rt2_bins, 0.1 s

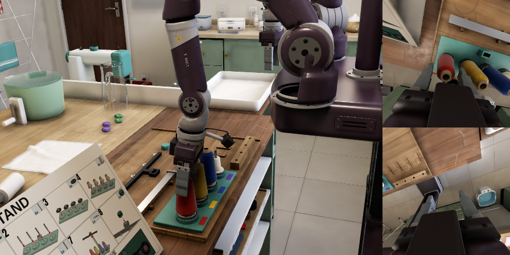R 245 -417 278, -1 1 -100, -17 -99 -1, 62. L 331 213 124, 14 2 -99, 9 -100 0, 62. Base. Camera -40 1059 650, 35 -86 -38, -93 -36 -4

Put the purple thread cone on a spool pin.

0 128 128 128 128 128 128 86 128 128 139 128 128 128 86 128 128 128
